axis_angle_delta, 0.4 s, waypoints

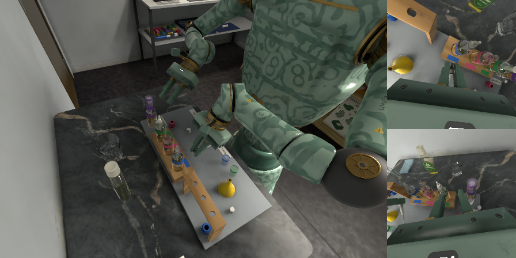R 454 -142 172, 78 24 -57, 30 -96 0, 32. L 444 69 111, 41 -6 -91, 20 -97 15, 11. Base. Camera 645 369 607, -35 -57 -74, -88 47 6

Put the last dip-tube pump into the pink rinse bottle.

right position: -0.9 -1.1 -1.2; rotation: 0.05 -0.14 -0.99 6.2
left position: 1.5 -1.9 4.0; rotation: 0.06 -0.96 -0.27 18.0; gripper: 0.8
